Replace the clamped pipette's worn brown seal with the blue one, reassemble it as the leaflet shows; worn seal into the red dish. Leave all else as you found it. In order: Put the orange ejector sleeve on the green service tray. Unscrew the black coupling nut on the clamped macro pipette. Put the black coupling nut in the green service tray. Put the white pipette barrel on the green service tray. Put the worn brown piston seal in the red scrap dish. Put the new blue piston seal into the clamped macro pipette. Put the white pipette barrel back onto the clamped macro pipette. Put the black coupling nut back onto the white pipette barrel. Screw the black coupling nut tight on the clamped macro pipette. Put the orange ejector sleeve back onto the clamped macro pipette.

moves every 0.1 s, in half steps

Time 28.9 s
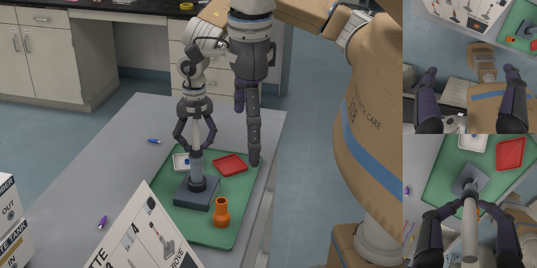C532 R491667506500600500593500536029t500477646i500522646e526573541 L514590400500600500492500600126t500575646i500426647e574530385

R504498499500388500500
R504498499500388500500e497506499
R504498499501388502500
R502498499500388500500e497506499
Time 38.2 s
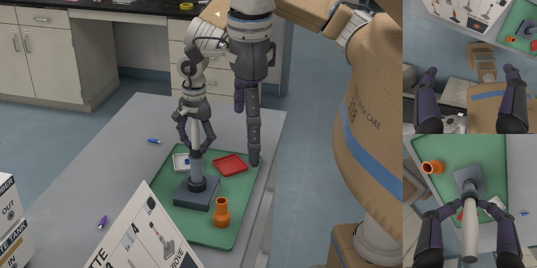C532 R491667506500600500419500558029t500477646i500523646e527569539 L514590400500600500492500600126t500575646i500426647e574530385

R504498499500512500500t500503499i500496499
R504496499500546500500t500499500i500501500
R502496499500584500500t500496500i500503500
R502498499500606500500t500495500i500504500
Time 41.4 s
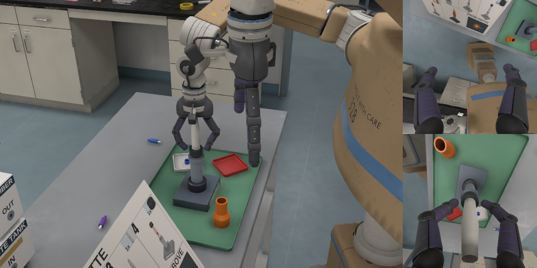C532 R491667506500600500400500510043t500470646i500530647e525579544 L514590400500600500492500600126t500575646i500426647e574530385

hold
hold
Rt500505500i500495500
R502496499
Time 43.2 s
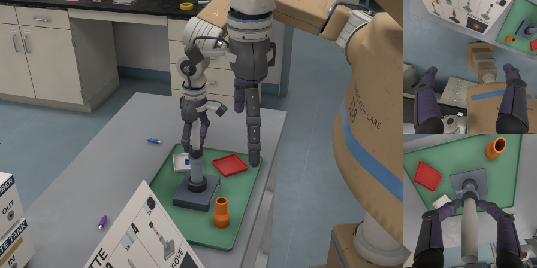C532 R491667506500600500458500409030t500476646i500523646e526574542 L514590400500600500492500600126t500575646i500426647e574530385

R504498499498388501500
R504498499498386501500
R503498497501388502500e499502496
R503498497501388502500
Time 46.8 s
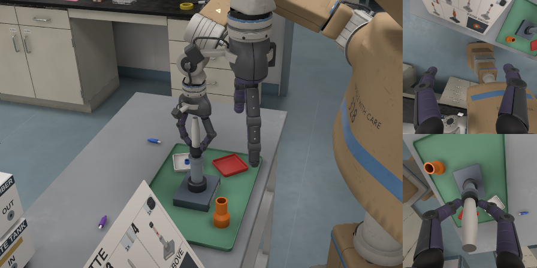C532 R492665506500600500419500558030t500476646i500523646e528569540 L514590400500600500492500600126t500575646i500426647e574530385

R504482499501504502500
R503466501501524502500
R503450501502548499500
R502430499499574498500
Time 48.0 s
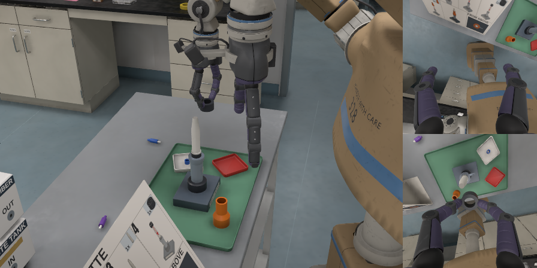C532 R501633508500600500562500579029t500477646i500523646e539553544 L514590400500600500492500600126t500575646i500426647e574530385

R568512514500598500500e520504544
R563524511499602498500e515508537
R552536507499602498500e503518529
R538552504501602497500e487532522
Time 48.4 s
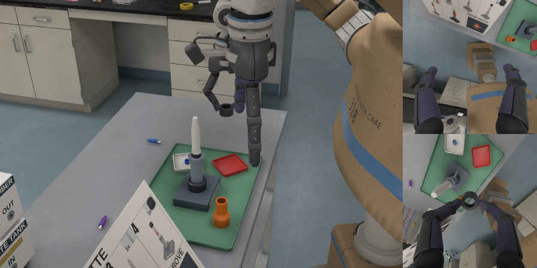C532 R512640510499600500599501516029t500477646i500523646e543554553 L514590400500600500492500600126t500575646i500426647e574530385

R529562501499602498500e478538515
R520570501499602498500e474542510
R515576500499604498500e470552510
R513576501500602500500e468560506
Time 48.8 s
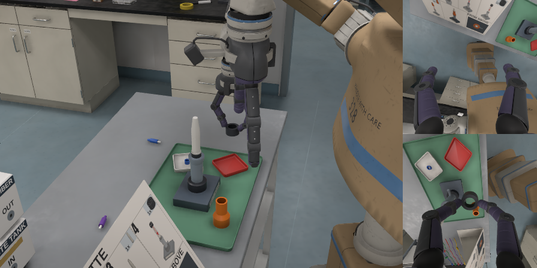C532 R515654511500600500588500453029t500477646i500523646e538564556 L513590400500600500492500600126t500575646i500426647e574530385

R513576501500602500500e471558503
R515578500500602500500e474554500
R513576499500600500500
R513580499500602500500
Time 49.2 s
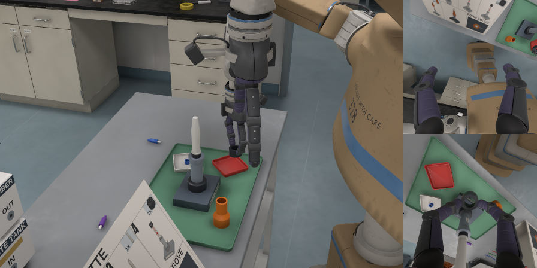C532 R518673511501600500524500403029t500477646i500523646e532576556 L514590400500600500492500600126t500575646i500426647e574530385

R511584500501598502500
R512594502501578502500
R509598501499556503500e484570491
R506586500498530501500
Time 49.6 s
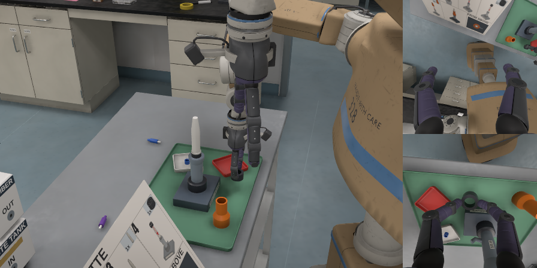C532 R520694512500600500473501404029t500477646i500523646e527591554 L514590400500600500492500600126t500575646i500426647e574530385

R502562499
R502542499
R502524499501500502500
R502510499e501518504
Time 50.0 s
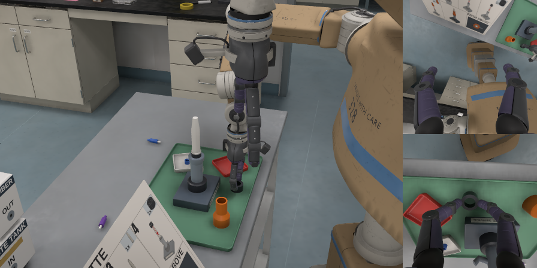C532 R519702512500600500471500404030t500477646i500523646e526598553 L514590400500600500492500600126t500575646i500426647e574530385

Re502510506
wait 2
Rt500509497i500489497
R504498499t500503499i500496499
Rt500499500i500501500
Rt500497500i500503500
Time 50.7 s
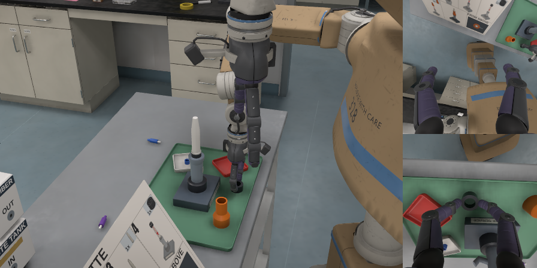C532 R520702512500600500471500404031t500476646i500524646e527599553 L514590400500600500492500600126t500575646i500426647e574530385

Rt500495500i500505500
Rt500493500i500507500
R502496499t500495500i500505500
Rt500498500
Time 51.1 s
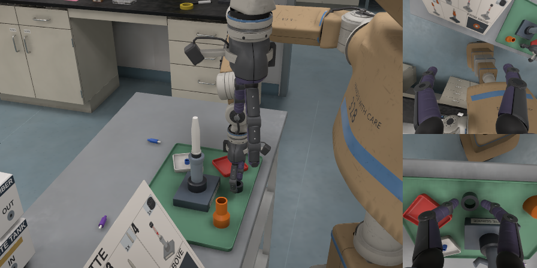C532 R520703512500600500471500404045t500469646i500530646e527599553 L514590400500600500492500600126t500575646i500426647e574530385

hold
hold
R501492497
R501470497
R501444497
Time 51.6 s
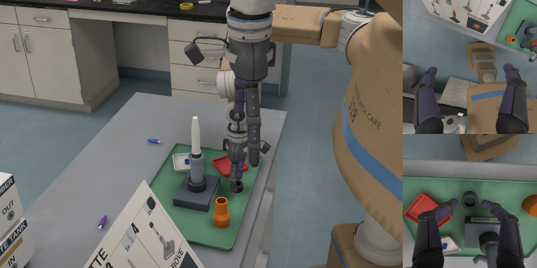C532 R519700512500600500471500404045t500469646i500531646e527598554 L513590400500600500492500600126t500575646i500426647e574530385

R494418490
R484400483500500500500
R475392476e503428486
R469392471e504424477
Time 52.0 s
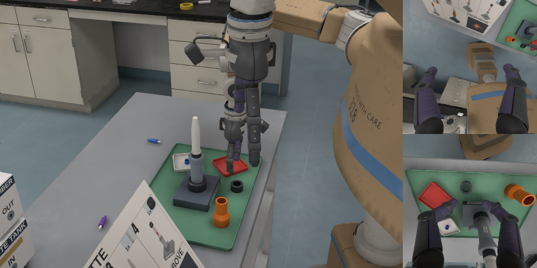C532 R516681509499600500471500404045t500469646i500531646e528585554 L514590400500600500492500600126t500575646i500426647e574530385

R468396470
R467398470
R466412475e507442469
R459430484e509444468
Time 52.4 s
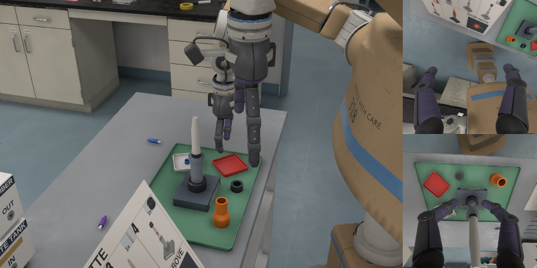C532 R509661503500600500471500404045t500469646i500531646e530571549 L514590400500600500492500600126t500575646i500426647e574530385

R448462499
R435486511
R436502517
R446506515
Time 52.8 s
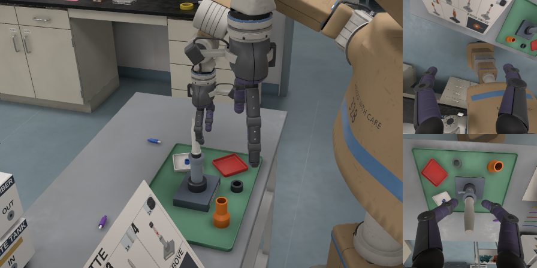C532 R496657505501600500471500404045t500469646i500531646e529569544 L513590400500600500492500600126t500575646i500426647e574530385

R471504509
hold
hold
hold
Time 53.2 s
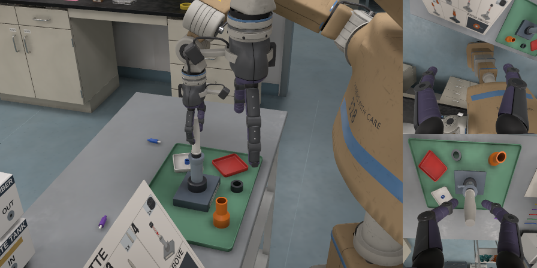C532 R492657506500600500471500404045t500469646i500531646e528569542 L514590400500600500492500600126t500575646i500426647e574530385

R502498499t500505500i500495500
hold
Rt500505500i500495500
Rt500505500i500495500
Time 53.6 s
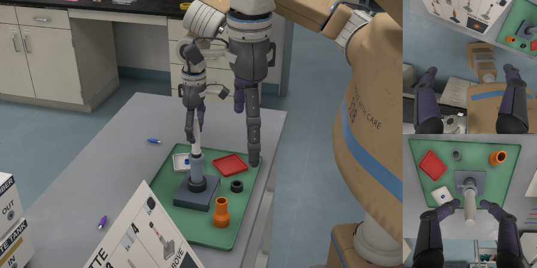C532 R491657506500600500471500404036t500474646i500527646e528570542 L513590400500600500492500600126t500575646i500426647e574530385

Rt500505500i500495500
Rt500505500i500495500
Rt500505500i500495500
Rt500505500i500495500
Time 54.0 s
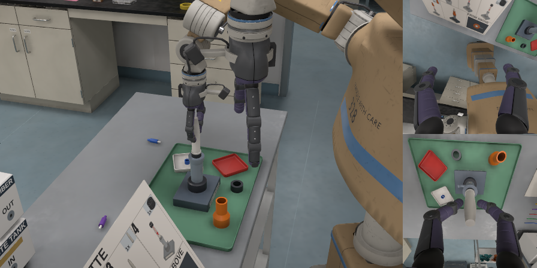C532 R492657506500600500471500404025t500480646i500521646e528570542 L514590400500600500492500600126t500575646i500426647e574530385

Rt500505500i500495500
Rt500505500i500495500
Rt500502499i500497499
Rt500506497i500489496
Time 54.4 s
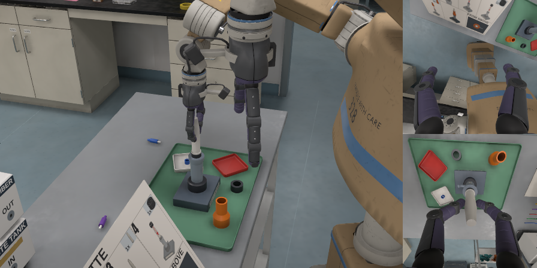C532 R492657506500600500471500404019t500483646i500518647e528569542 L514590400500600500492500600126t500575646i500426647e574530385

Rt500511495i500482493
Rt500513495i500481492
R504496499t500513495i500481492
R504490499
R502480499
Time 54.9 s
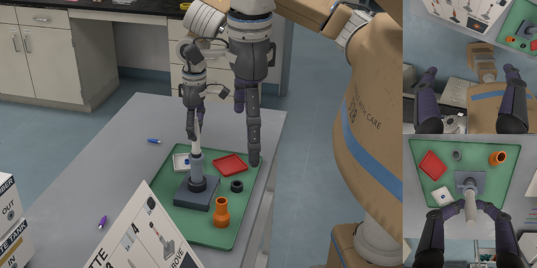C532 R492657506500600500471500404016t500484646i500517646e528569542 L514590400500600500492500600126t500575646i500426647e574530385

R501464497
R503450497
R504444499
R504448499e514466488
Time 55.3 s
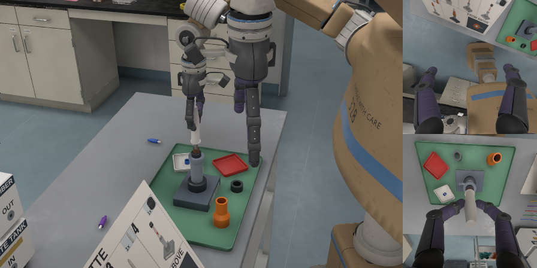C532 R492648506500600500471500404016t500484646i500517646e530565542 L514590400500600500492500600126t500575646i500426647e574530385

R504466499e510474487
Re503490492
hold
hold
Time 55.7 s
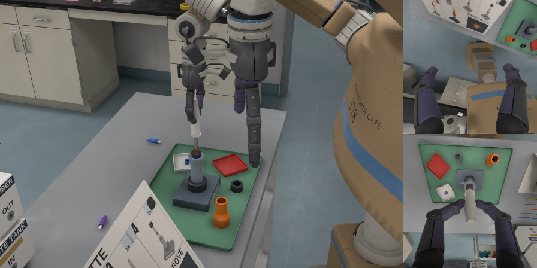C532 R492644506500600500471500404016t500484646i500517646e532561541 L514590400500600500492500600126t500575646i500426647e574530385

R527496491
R553494483
R575498477e515488520
R584508473e513490516
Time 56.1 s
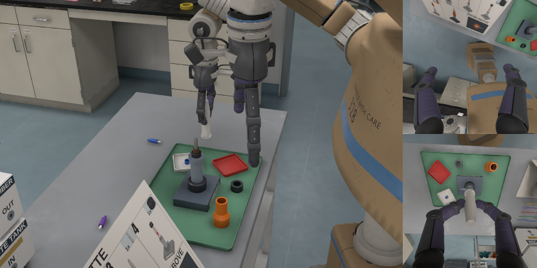C532 R501644503499600500471500404016t500484646i500517646e534560544 L514590400500600500492500600126t500575646i500426647e574530385

R574532475e499508509
R557558481
R536582488
R519594493
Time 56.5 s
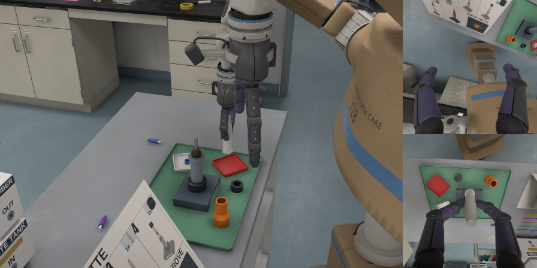C532 R513655499500600501471501404016t500484646i500517646e532564545 L514590400500600500492500600126t500575646i500426647e574530385

R511602496
R510604498e469564487
R508604499
R506600498
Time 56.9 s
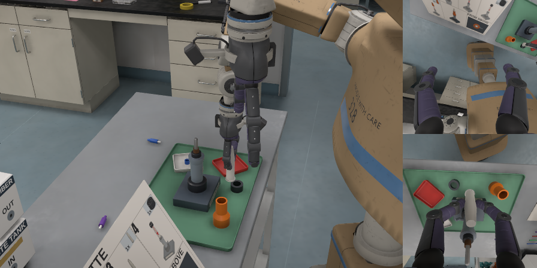C532 R514678499501600501471501404016t500484646i500517646e525578542 L514590400500600500492500600126t500575646i500426647e574530385

R504584499
R503562501
R503542501
R502524499
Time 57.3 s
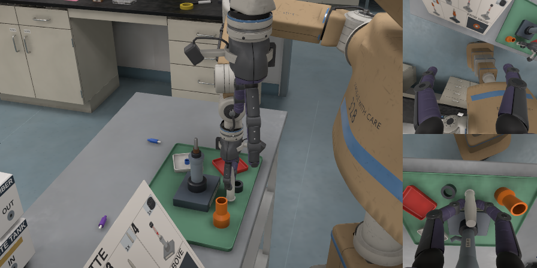C532 R514693499500600500471501404016t500484646i500517646e522589540 L513590400500600500492500600126t500575646i500426647e574530385

hold
R502500499
hold
R502498499
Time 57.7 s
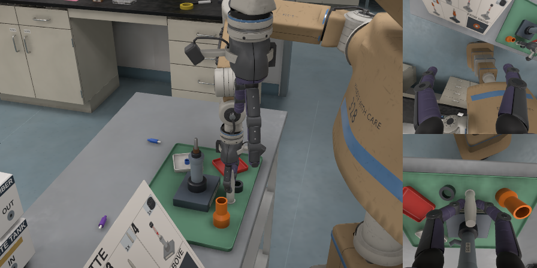C532 R514694499500600500471500404016t500484646i500517646e522591540 L514590400500600500492500600126t500575646i500426647e574530385

Rt500510497i500486495
Rt500503499i500495499
R502496499t500499500i500501500
Rt500497500i500503500
Rt500495500i500505500
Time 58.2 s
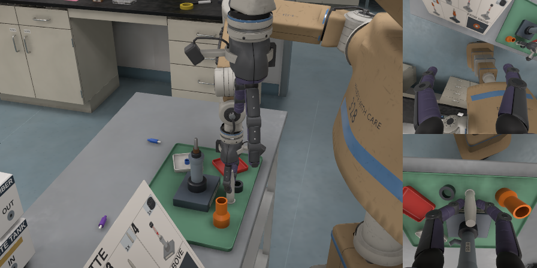C532 R514694499500600500471500404020t500482646i500519647e522590540 L514590400500600500492500600126t500575646i500426647e574530385

Rt500492500i500507500
Rt500494500i500505500
hold
hold
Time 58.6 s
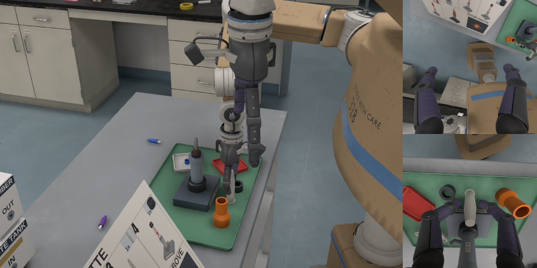C532 R514694499500600500471500404033t500475646i500525646e522590540 L514590400500600500492500600126t500575646i500426647e574530385

Re500510506
R502494499
R502476499
R502452499
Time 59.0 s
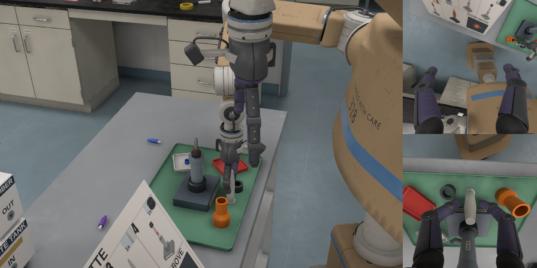C532 R514692499500600500471500404034t500475646i500525646e522590541 L513590400500600500492500600126t500575646i500426647e574530385

R504430499
R502414499
R494410502
R485418506
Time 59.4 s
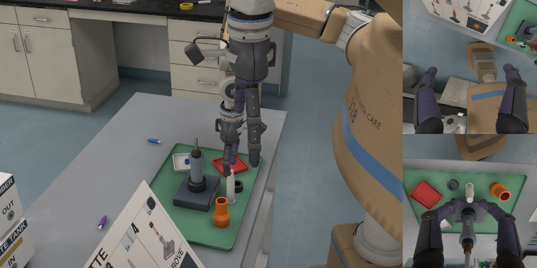C532 R514676499499600500471500404034t500475646i500525646e525580544 L514590400500600500492500600126t500575646i500426647e574530385

R468430511
R452442515
R437462519
R433482520
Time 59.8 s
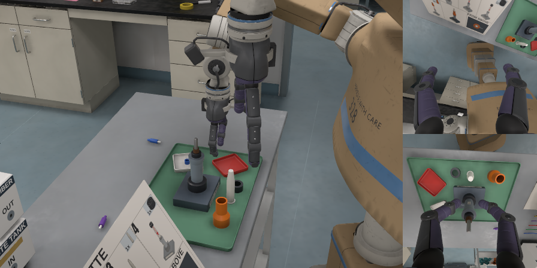C532 R504665502500600500471500404034t500475646i500525646e528574546 L514590400500600500492500600126t500575646i500426647e574530385

R437496521
R450504516
R467514509e491508484
R484520504
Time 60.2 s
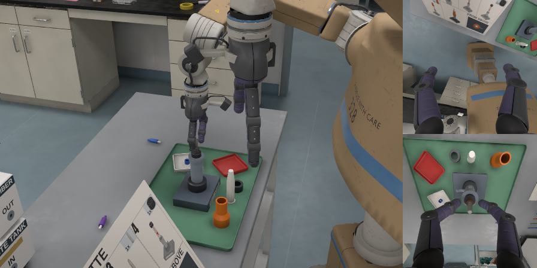C532 R492666506501600500471500404034t500475646i500525646e526575543 L513590400500600500492500600126t500575646i500426647e574530385

R496512500
hold
hold
hold
Rt500505500i500495500
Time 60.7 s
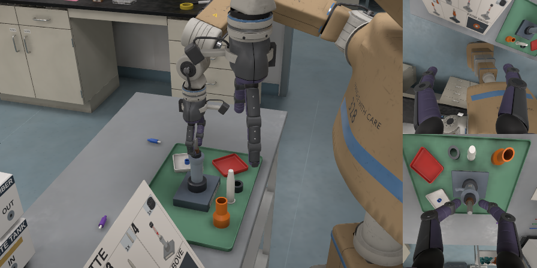C532 R491668506500600500471500404034t500475646i500525646e526576542 L514590400500600500492500600126t500575646i500426647e574530385

hold
Rt500505500
Rt500505500i500495500
Rt500505500i500495500
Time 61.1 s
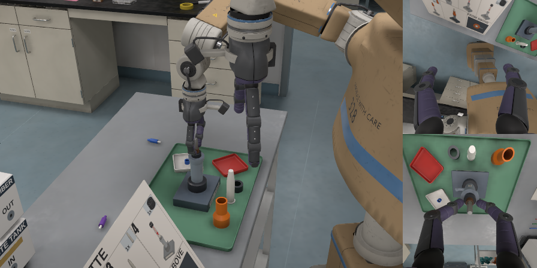C532 R491668506500600500471500404022t500481646i500520646e526576542 L514590400500600500492500600126t500575646i500426647e574530385

Rt500505500i500495500
Rt500505500i500495500
Rt500505500i500495500
Rt500501500i500499500
Rt500504498i500494497
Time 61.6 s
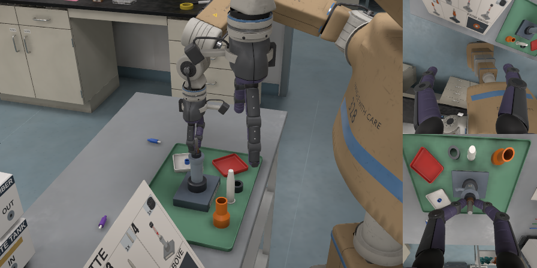C532 R491668506500600500471500404013t500486647i500515647e526576542 L514590400500600500492500600126t500575646i500426647e574530385

Rt500507496i500489495
Rt500509496i500487495
R504494499
R504488499
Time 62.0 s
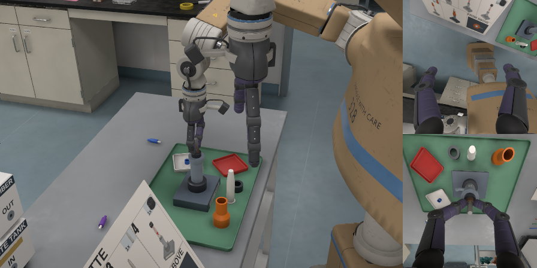C532 R491668506500600500471500404011t500486646i500514646e526576542 L514590400500600500492500600126t500575646i500426647e574530385

R502476499
R502460499
R504450499
R504446499
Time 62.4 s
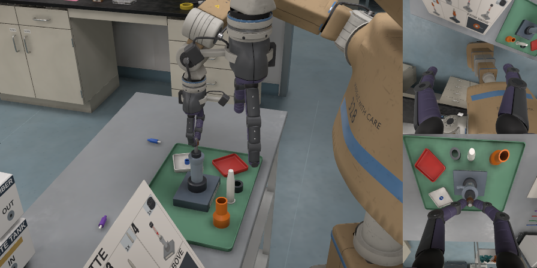C532 R491661506500600500471500404011t500486646i500514646e527572543 L514590400500600500492500600126t500575646i500426647e574530385

R506446504
R513450512
R524464527
R535484544
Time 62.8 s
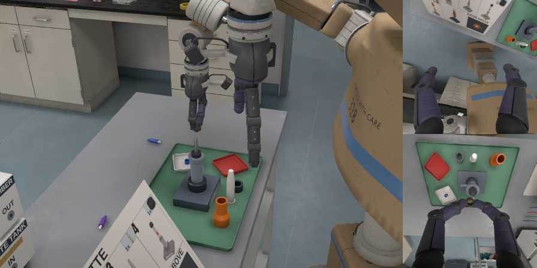C532 R494651509500600500471500404011t500486646i500514646e531567546 L514590400500600500492500600126t500575646i500426647e574530385

R547506559e531500561
R556522570
R556542570
R548562561
